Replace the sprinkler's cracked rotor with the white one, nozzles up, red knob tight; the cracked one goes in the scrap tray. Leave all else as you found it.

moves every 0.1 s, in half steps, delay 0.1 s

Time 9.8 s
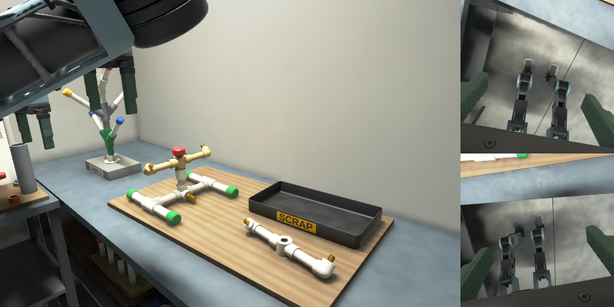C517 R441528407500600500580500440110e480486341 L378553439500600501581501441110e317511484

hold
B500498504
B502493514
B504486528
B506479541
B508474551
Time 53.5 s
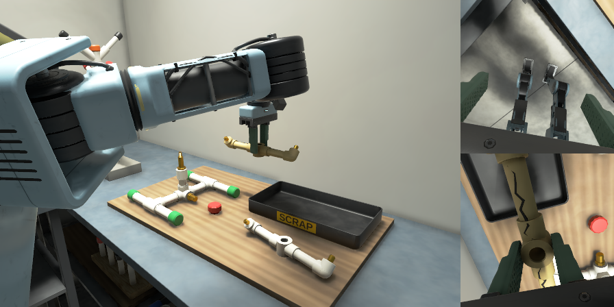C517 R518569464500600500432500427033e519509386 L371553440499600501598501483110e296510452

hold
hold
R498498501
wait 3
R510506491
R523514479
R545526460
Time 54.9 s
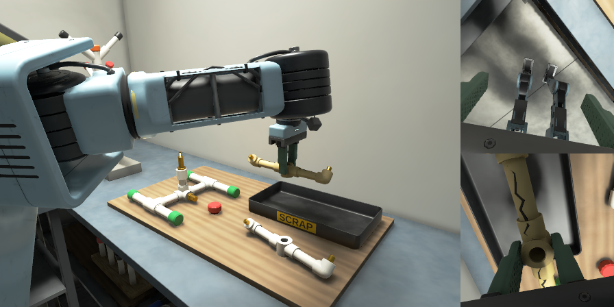C517 R540582444500600500433500426033e526516369 L371553440499600501598501483110e296511452

R554564454
R532576474
R513580488
R503570497
R500552500
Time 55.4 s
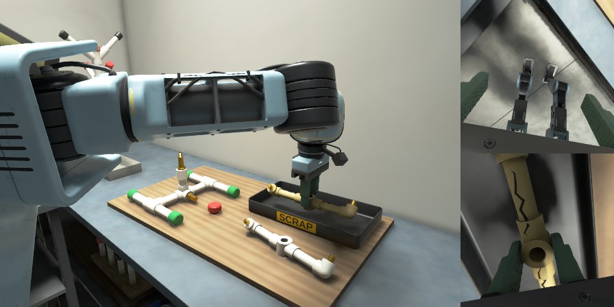C517 R548602437500600500433500426033e526521368 L371553440499600501598501483110e296510452

R501532502
R501514502
hold
R499506498500498500500
hold
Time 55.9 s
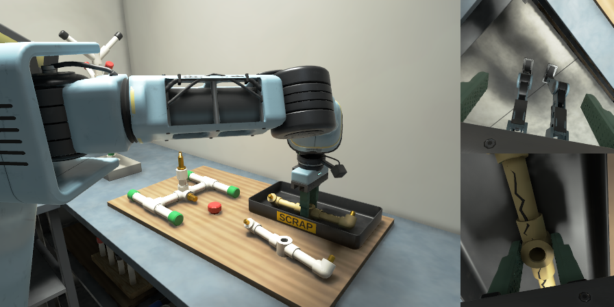C517 R548605437500600500434500425033e526522369 L371553439499600501598501483110e296510452

R499506498500500500500
hold
R500500500
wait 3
R500500500500500500520
hold
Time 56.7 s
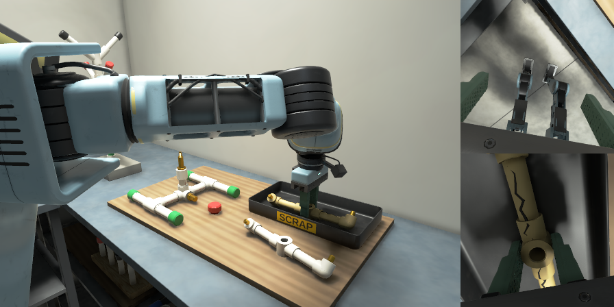C517 R548605437500600500434500425033e526522369 L371553440499600501598501483110e296510452

hold
hold
hold
R500492500
R499478498
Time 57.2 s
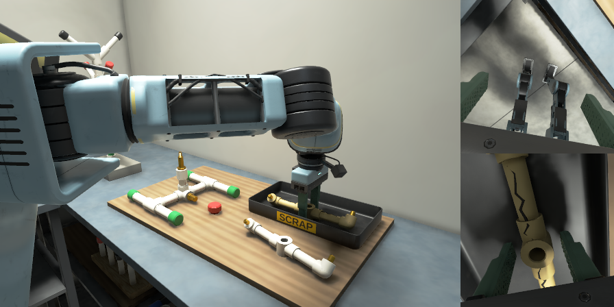C517 R548605437500600500434500425053e526522369 L371553440499600501598501483110e296510452

R499452496
R496430495
R488436480500504500500
R481456462500506500500
R468480436498510501500
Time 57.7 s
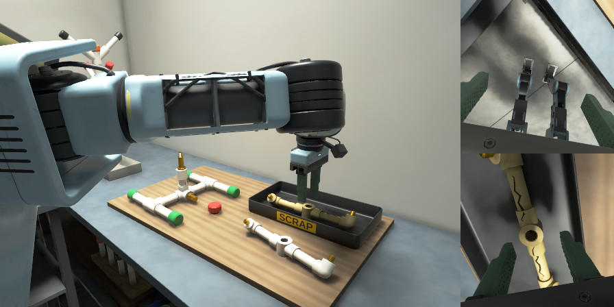C517 R546591433501600500432501427053e527519359 L371553440499600501598501483110e296510452

R456498415498514501500
R450506402501516502500
R447508400501516502500
R448510404498514501500e478520400
R455508413498514501500e475524411
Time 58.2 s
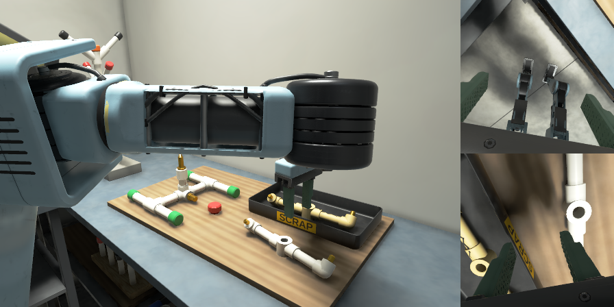C517 R533591407500600500422501437053e525523331 L371553439499600501598501483110e296510452

R465506435500510500500
R478504458501506502500
R488502480499504502500
hold
R500500500
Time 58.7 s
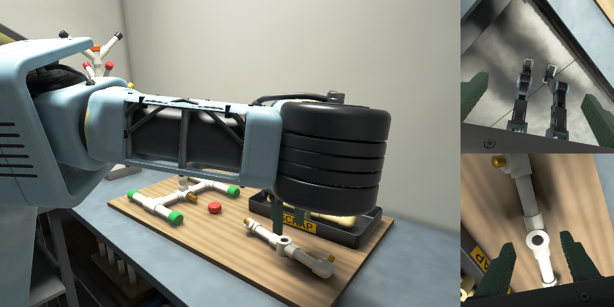C517 R528592397500600500419500442053e522526321 L371553440499600501598501483110e296510452

hold
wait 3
R502502499
hold
hold
hold
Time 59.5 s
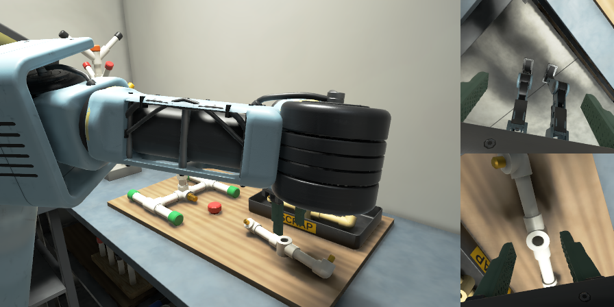C517 R528592397500600500419500442053e522526321 L371553440499600501598501483110e296510452

R496512507
R494528516500500500497
R494546516
R495556512
R496550507
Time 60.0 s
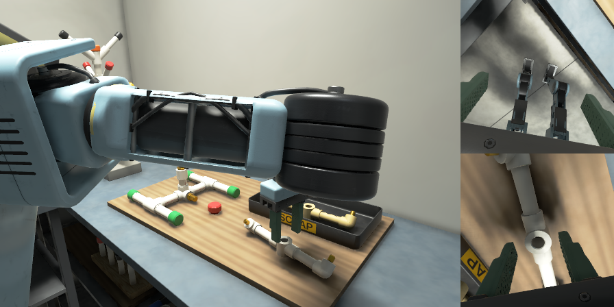C517 R527601400500600500419500442050e524525326 L371553440499600501598501483110e296510452

R499536502
R500518500
R500506500500500500460
R500500500500500500460
R500500500500500500464
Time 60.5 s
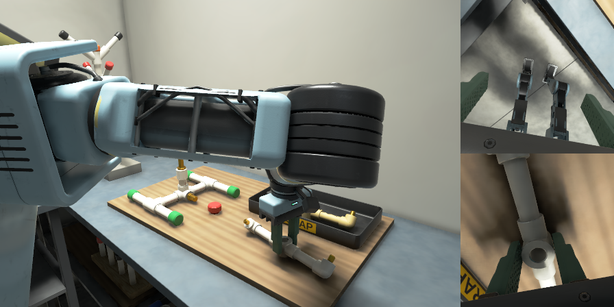C517 R526606400500600500419500442033e524524328 L371553440499600501598501483110e296510452

hold
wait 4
R500482500
R499460502e494508485
R493432506500496500500
R484412517500488500500
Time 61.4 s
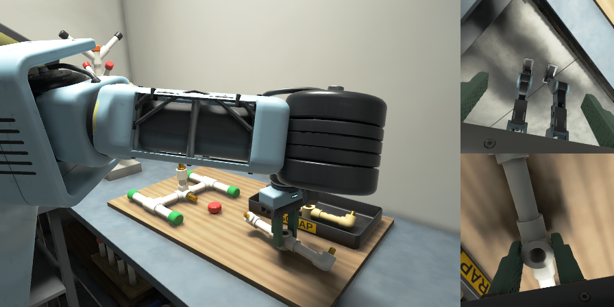C517 R526598401500600500419500441033e523525326 L371553440499600501598501483110e296510452

R463412539499472498500
R445420563499456498500
R434426576500448500500
R431428579500446500500
R431430579500446500500
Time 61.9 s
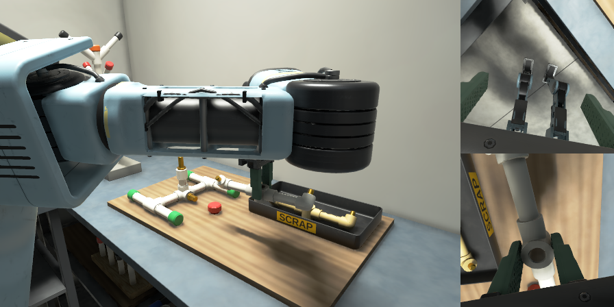C517 R511576417501600500448501414033e527520341 L371553440499600501598501483110e296510452

R431432579500446500500
R426438583500444500500e499458608
R425450587500444500500e487454611
R421466590500444500500e478458614
R418482593500444500500
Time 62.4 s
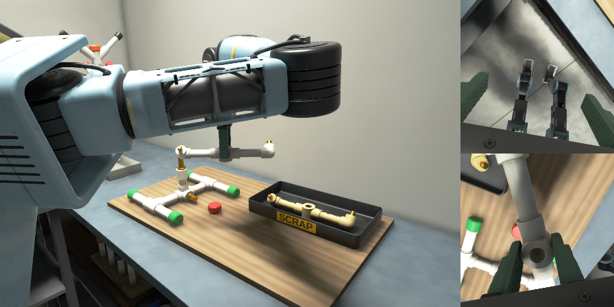C517 R488561443500600500504500400033e525510371 L371553440499600501598501483110e296511452

R419494595500444500500
R417500596500446500500
R419502591502450501500
R426502585502452501500e442490589
R447500563502464499500
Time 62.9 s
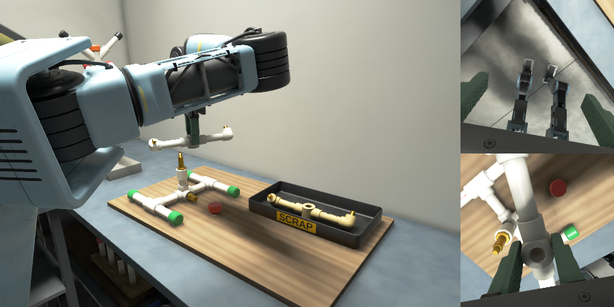C517 R468561465500600500547500412033e510505400 L371553440499600501598501483110e296510452

R467500538502478499500
R486502518
R499500504500498500500
hold
R500498500
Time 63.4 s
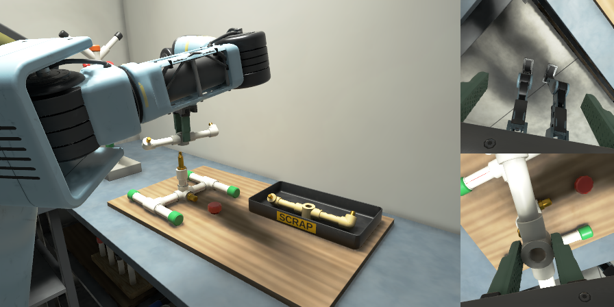C517 R464561471500600500556500417033e506505406 L371553439499600501598501483110e296510452

R499500502
R493506510
R484512519
R483520521
R486528518
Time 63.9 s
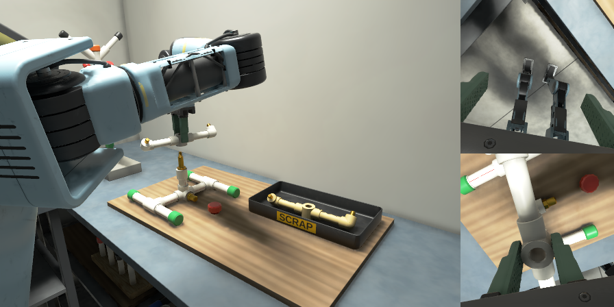C517 R461563474500600500556500417033e503506409 L371553440499600501598501483110e296510452

R494532510501500502500
R499532502
R500534500
R500534500
R500536500
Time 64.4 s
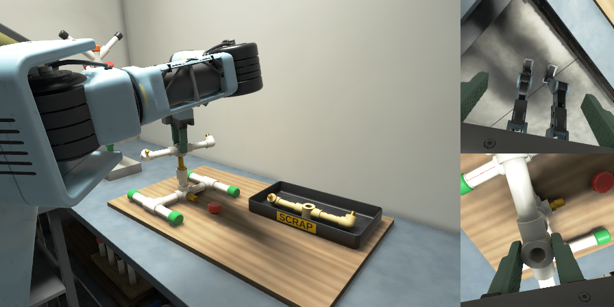C517 R460573475499600500556500417033e502511410 L371553439499600501598501483110e296510452

R500538500
R500532500
R500526500
R499514498
hold
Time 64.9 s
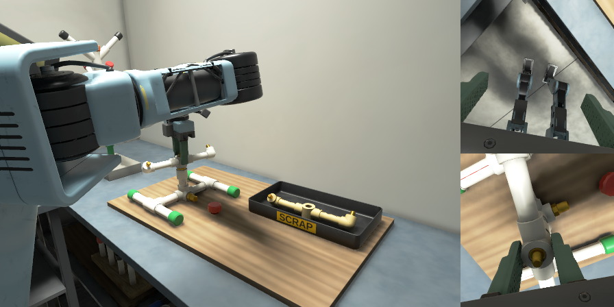C517 R460580475500600500556500417033e502514411 L371553440499600501598501483110e296510452

hold
R500502500500500500520
hold
hold
hold
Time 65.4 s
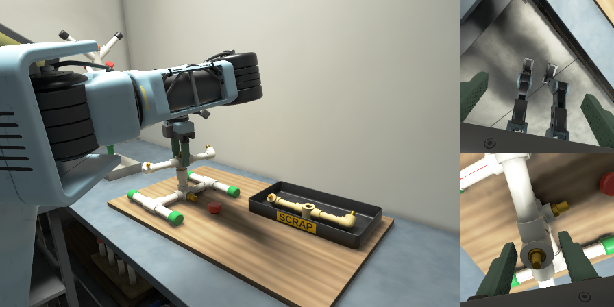C517 R460581475500600500556500417053e502514411 L371553439499600501598501483110e296510452

R500496500e498490501
R500482500
R500464500
R503446497
R508434492499496498503
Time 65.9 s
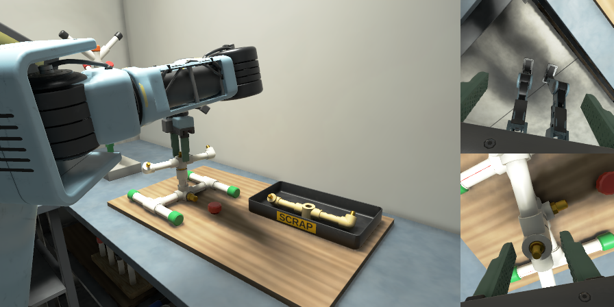C517 R461573475500600500556500417053e503510410 L371553440499600501598501483110e296510452

R524452475500486500500
R545484454500476500500
R569508433500466500500
R578524422500458500503
R571554428498452501500e551522421
